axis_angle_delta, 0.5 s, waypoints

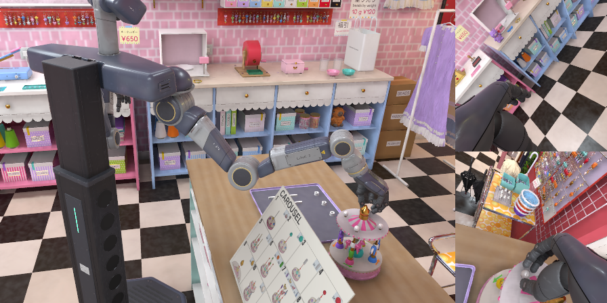R 277 -801 181, 0 1 -100, 36 -93 -1, 16, tips 14 31 125, 24 62 126, 6 62 126, -9 41 62, -21 40 55. L 410 368 218, 0 0 -100, -92 -39 1, 96, tips 15 12 123, 21 -106 124, 4 -106 125, -13 -107 122, -28 -104 102. Base. Camera -817 -964 858, 76 47 -44, 54 -84 3

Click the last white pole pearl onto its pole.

right position: 0.0 -0.1 0.8; gripper: 2.0; thumb: 0.0 0.0 -0.1; index: 0.0 0.1 0.0; middle: 0.1 0.1 -0.1; ring: -0.1 0.0 0.4; little: 0.0 -0.1 0.4
left position: 0.0 0.0 0.0; rotation: -1.00 -0.01 0.01 0.1
base: 0.0 0.0 0.0
